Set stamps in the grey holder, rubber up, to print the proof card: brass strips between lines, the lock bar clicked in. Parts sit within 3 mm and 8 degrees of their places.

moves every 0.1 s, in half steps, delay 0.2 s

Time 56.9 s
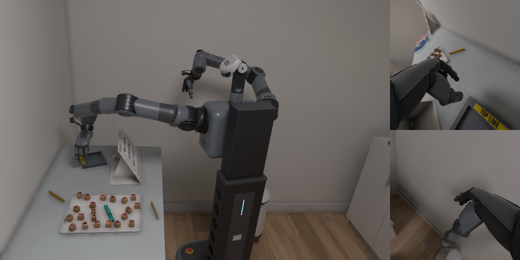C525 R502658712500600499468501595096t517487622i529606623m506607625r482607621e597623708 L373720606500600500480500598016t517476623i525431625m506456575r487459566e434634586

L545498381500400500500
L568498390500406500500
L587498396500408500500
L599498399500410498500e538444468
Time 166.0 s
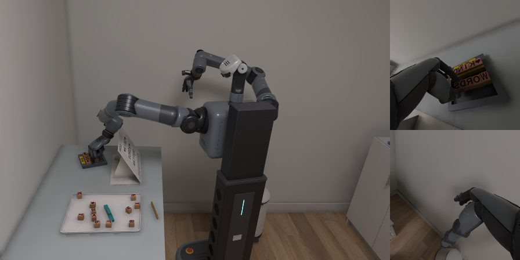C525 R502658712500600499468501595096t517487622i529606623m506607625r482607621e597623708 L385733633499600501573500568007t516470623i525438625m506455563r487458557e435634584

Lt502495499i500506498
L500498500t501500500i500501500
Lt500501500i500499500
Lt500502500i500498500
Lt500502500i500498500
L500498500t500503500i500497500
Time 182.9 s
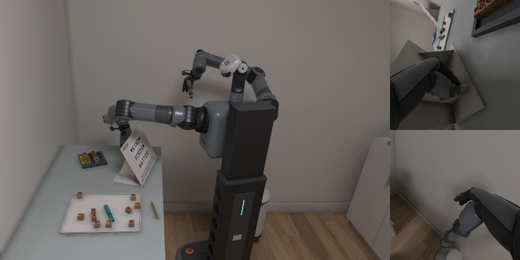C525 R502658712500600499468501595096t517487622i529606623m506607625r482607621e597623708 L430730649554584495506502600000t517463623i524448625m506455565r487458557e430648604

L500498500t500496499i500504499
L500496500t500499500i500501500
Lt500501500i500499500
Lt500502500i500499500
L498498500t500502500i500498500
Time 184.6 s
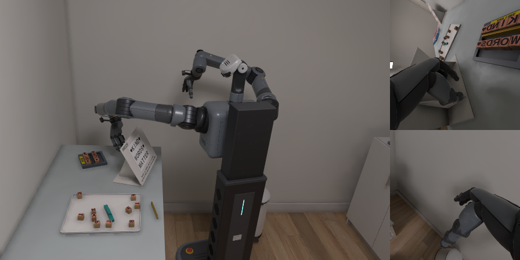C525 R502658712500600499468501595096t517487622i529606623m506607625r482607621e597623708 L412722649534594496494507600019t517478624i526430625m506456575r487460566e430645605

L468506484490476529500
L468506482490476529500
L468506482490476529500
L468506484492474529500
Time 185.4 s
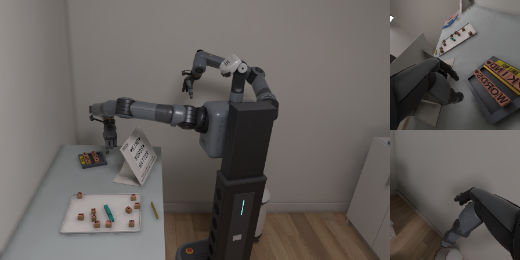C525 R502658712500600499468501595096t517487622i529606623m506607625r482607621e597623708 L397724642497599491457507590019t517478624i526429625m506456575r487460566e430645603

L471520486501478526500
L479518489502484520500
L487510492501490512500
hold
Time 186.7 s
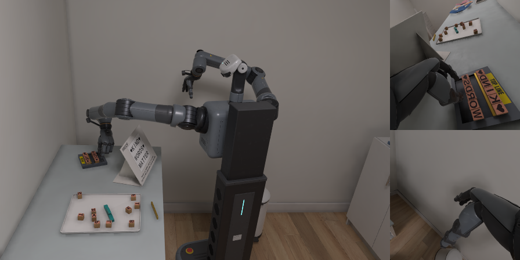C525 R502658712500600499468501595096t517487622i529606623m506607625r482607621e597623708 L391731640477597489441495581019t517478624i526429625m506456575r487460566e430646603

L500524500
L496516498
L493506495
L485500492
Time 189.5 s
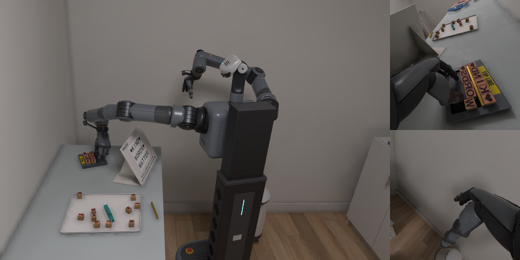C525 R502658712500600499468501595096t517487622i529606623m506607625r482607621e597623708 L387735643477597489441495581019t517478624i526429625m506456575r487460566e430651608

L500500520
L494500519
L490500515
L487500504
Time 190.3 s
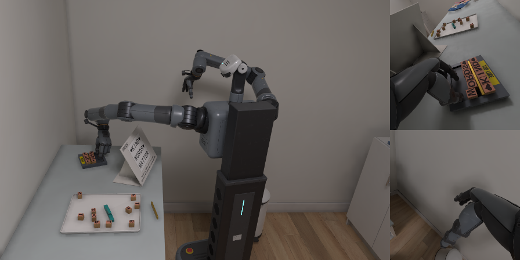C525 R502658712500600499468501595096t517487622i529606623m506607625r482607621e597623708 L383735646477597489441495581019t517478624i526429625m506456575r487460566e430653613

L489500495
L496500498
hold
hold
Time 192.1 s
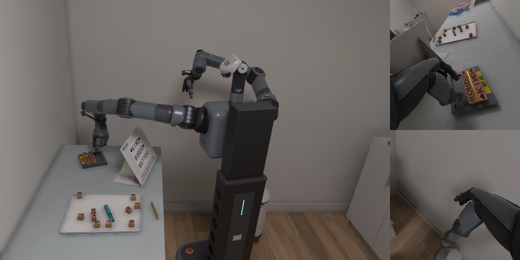C525 R502658712500600499468501595096t517487622i529606623m506607625r482607621e597623708 L382723645477597489441495581019t517478624i526429625m506456575r487460566e430647610

R500494500e500494500 L500494500e500492502
R500484500e500484500 L500486500e500482502
R500474498e500474500 L500474500e500474502
R502466498e500464500 L502464498e500466500
R502456498e500458500 L502454498e500458500
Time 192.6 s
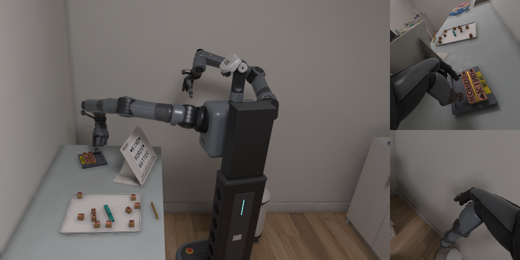C525 R502656713500600499468501595096t517487622i529606623m506607625r482607621e596620708 L382721645477597488441495581019t517478624i526429625m506456575r487460566e430644610

R500448500e500454498 L500448498e500454498
R500452500e498456498 L500452500e500458500
R500458500e500460500 L500458500e500462500
R500460500e500460500 L500462500e500462502
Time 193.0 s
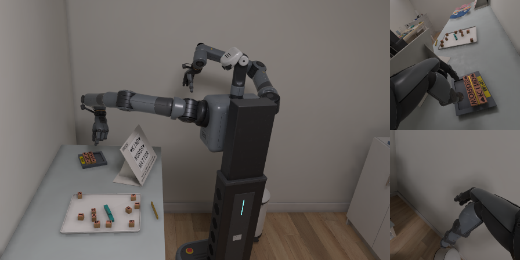C525 R502646712500600499468501595096t517487622i529606623m506607625r482607621e596611708 L382711645477597489441495581019t517478624i526429625m506456575r487460566e430635610

R500460500e500460500 L500460500e500460502
R500460500e500460500 L500460500e500460502
R502458500e500460500 L500458500e500460500
R502460500e500460500 L502460500e500460500
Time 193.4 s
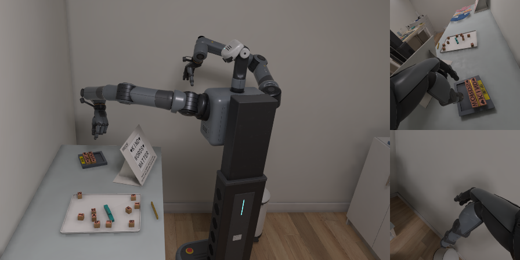C525 R502636712500600499468501595096t517487622i529606623m506607625r482607621e596602708 L382701645477597488441495581019t517478624i526429625m506456575r487460566e430626610

R500462500e500462500 L502462500e500462500
R500464500e500462500 L500462500e500462500
R500464500e500462500 L500462500e500462502
R500462500e500462500 L500464500e500462502
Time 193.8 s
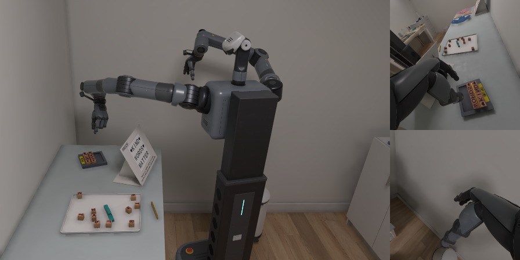C525 R502628712500600499468501595096t517487622i529606623m506607625r482607621e596594708 L382692645477597489441495581019t517478624i526429625m506456575r487460566e430618610

R500460498e500462500 L500460500e500462500
R502462498e500462500 L500462498e500464500
R502462500e500462500 L500462498e500462500
R500462500e500462500 L502462500e500462500
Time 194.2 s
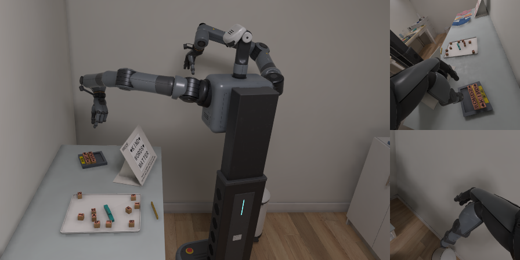C525 R502621712500600499468501595096t517487622i529606623m506607625r482607621e596586708 L382685645477597489441495581019t517478624i526429625m506456575r487460566e430610610

R500462500e500462500 L500462500e500462500
R500462500e500464500 L500462500e500464500
R500464500e500464500 L500464500e500464500
R500464500e500464500 L502462500e500464500
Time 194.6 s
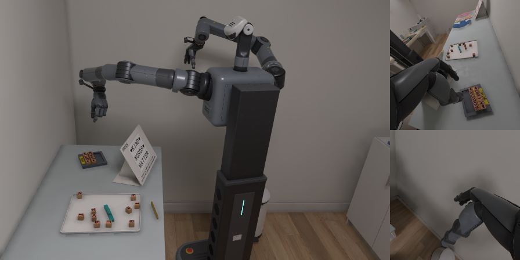C525 R502613712500600499468501595096t517487622i529606623m506607625r482607621e596578708 L382677645477597489441495581019t517478624i526429625m506456575r487460566e430601610

R502464500e500464500 L502464500e500464500
R502470500e502466502 L500470500e500468502
R500480500e502472502 L500480500e500474504
R500492500 Le499484506
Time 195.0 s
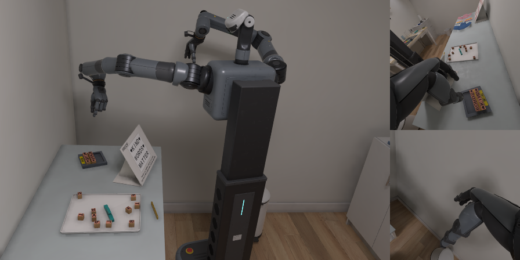C525 R502605712500600499468501595096t517487622i529606623m506607625r482607621e597570708 L382669645477597489441495581019t517478624i526429625m506456575r487460566e430594610

hold
hold
hold
hold
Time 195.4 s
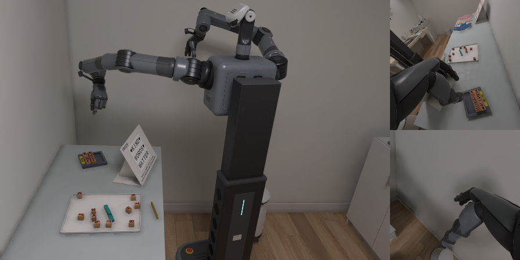C525 R502604712500600499468501595096t517487622i529606623m506607625r482607621e597568708 L382668645477597489441495581019t517478624i526429625m506456575r487460566e430592610

hold
B507500500
B520500499
B534500499
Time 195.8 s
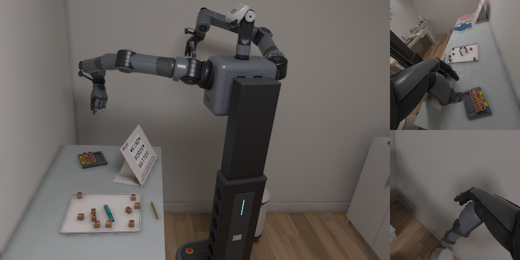C525 R501603713500600500468500595096t517487622i529606623m506607625r482607621e596568709 L382667646477597489441495580019t517478624i526429625m506456575r487460566e430592611

B545500497
B551500497
B550500497
B543500498
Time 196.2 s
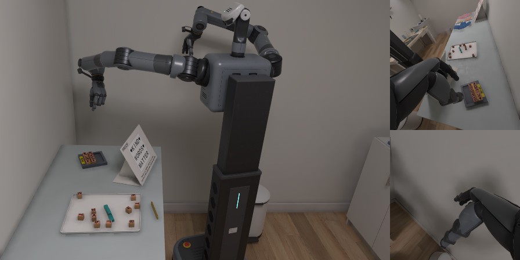C525 R495603730500600499468501595096t517487622i529606623m506607625r482607621e591568726 L376668663477597489441495580019t517478624i526429625m506456575r487460566e424592627

B531500499
B517500500
hold
hold
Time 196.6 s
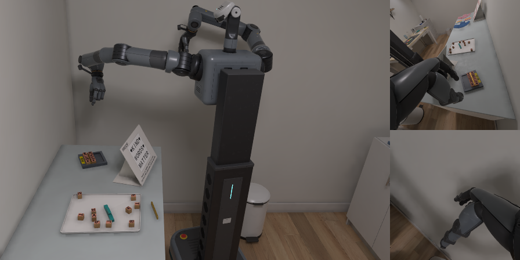C525 R491604746500600498468502595096t517487622i529606623m506607625r482607621e587568739 L371668679477597488441496581019t517478624i526429625m506456575r487460566e420592642

hold
hold
hold
hold
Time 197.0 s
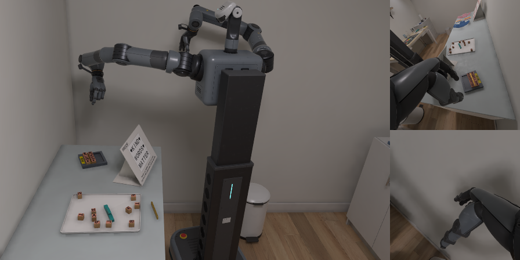C525 R492603743500600499468501595096t517487622i529606623m506607625r482607621e587568739 L372668676477597489441495581019t517478624i526429625m506456575r487460566e420592641

hold
hold
hold
L504500497t500499500i500502500
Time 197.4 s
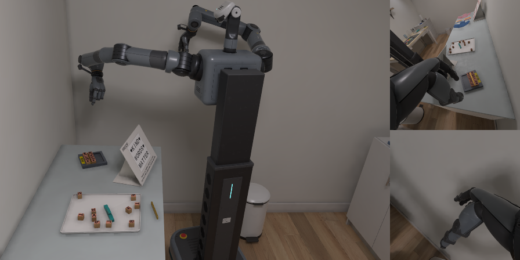C525 R491604744500600499468501595096t517487622i529606623m506607625r482607621e586568739 L372668677477597488441496581019t517478624i526429625m506456575r487460566e420592641

L517504492502496500500t500494500i499507500
L534510482504492500500
L567516462508486501500t500495500
L598522443510480499500t500499500i500504499
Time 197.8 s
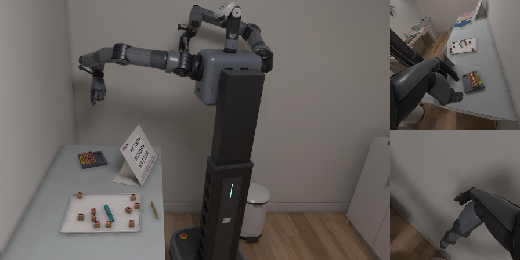C525 R491604744500600499468501595096t517487622i529606623m506607625r482607621e586568739 L375669675477597489439494579013t517474624i525434626m506456575r487460566e420590637

L615524433512476499500t500495499i499506498m500500499r500500499
L619526432512474499500t500500499i500501500m500500501r500500501
L621528434512474497500t500499500i500498500
L621530434513474496500m500500501r500500501
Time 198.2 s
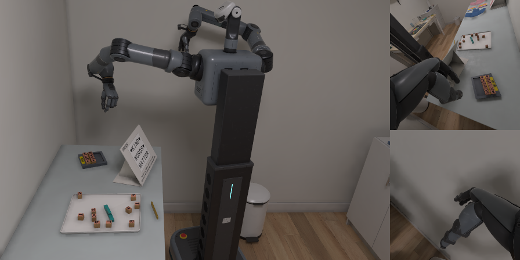C525 R492603743500600499468501595096t517487622i529606623m506607625r482607621e586568739 L398674662477597493427487567006t517471623i525440624m506456574r487460566e423580619

L621530434513474496500
L621530432513474496500
L621530430513474496500e542456455
L623530430513474496500e541462459
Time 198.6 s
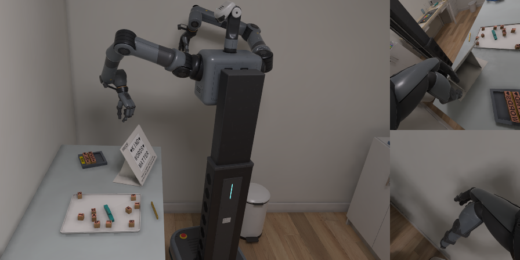C525 R491604744500600499468501595096t517487622i529606623m506607625r482607621e586568739 L427682646479598498414483549009t517471624i525436625m506456575r487460567e431569607

L621528432515474496500
L621528434513474496500
L619528436513474496500
L619530434513474496500
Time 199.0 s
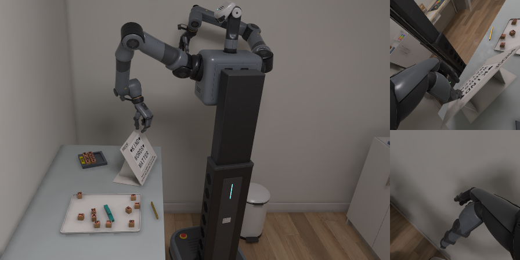C525 R492603743500600499468501595096t517487622i529606623m506607625r482607621e586568739 L450687633481598502407481532009t517471624i525436625m506456575r487460567e439561600

L609530429513474496500
L595528429511474493500e504508482
L557520447509480495500e509512477
L522514464506488497500e511506479
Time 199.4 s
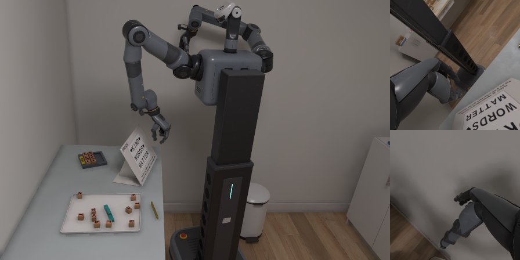C525 R492603743500600499468501595096t517487622i529606623m506607625r482607621e586568739 L473694618482598507402482511009t517471624i525436625m506456575r487460567e441560599

L504510470504492499500e515502480
L503508478504492497500e507500489
L502508480504492497500e493500507
L501510478504492499500e486500518
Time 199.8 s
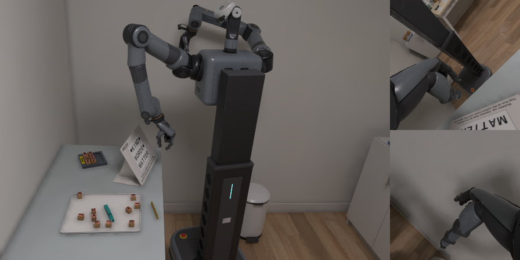C525 R491603743500600499468501595096t517487622i529606623m506607625r482607621e586568739 L476696612483598510401483503009t517471624i525436625m506456575r487460567e444561595

L499510472504492500500e486500518
L500510470502492498500e486502514
L498508468502492498500e491504509
L496514463504488499500e487510510
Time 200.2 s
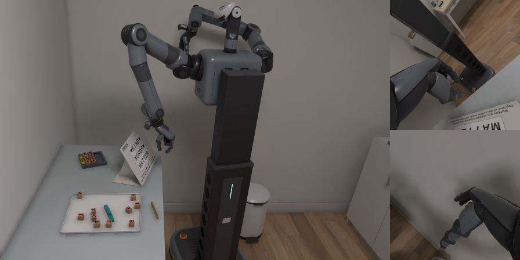C525 R492603743500600499468501595096t517487622i529606623m506607625r482607621e586568739 L476698606485598511401485496009t517471624i525436625m506456575r487460567e440561598

L495516455506486499500e478520513
L494518451506484499500e472528517
L490518448506484499500e472534515
L490520446506484497500e468544516
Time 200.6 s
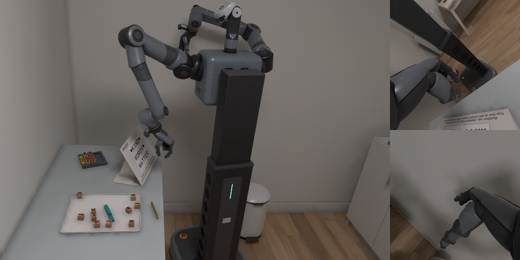C525 R492603743500600499468501595096t517487622i529606623m506607625r482607621e586568739 L475702597485598514402487485009t517471624i525436625m506456575r487460567e436565601

L485526422509476495500
L479538391511468491500e449626522
L476546370513462490500e468654496
Re502500500 L478550368516460488500e503654458
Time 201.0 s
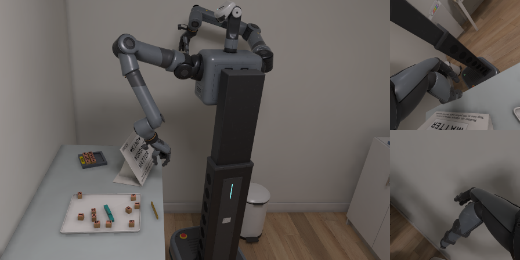C525 R492603744500600499468501595096t517487622i529606623m506607625r482607621e586568739 L472708580486598517406493468009t517471624i525436625m506456575r487460567e427583606

L481552377515462490500e535636430
L486554387513464490500e561618417
L487550408509470491500
L492544435507480495500
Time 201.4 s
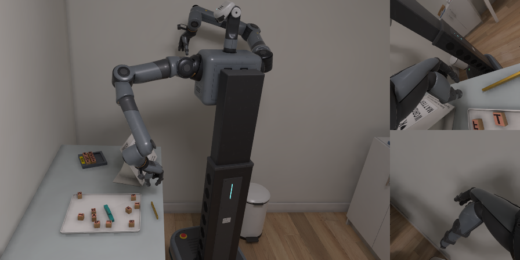C525 R491603743500600499468501595096t517487622i529606623m506607625r482607621e586568739 L468719554489596525418506442009t517471624i525436625m506456575r487460567e433613593

L492532465502488498500
L496516487
hold
L498500500500500500500
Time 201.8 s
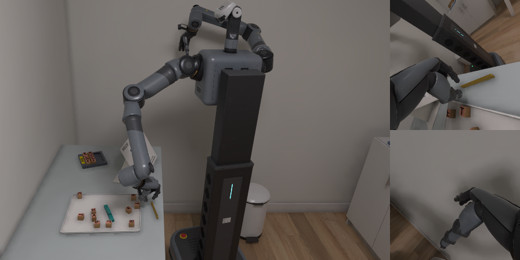C525 R491603743500600499468501595096t517487622i529606623m506607625r482607621e586568739 L466726544489596527425510434009t517471624i525436625m506456575r487460567e443625585

hold
hold
hold
L506502499
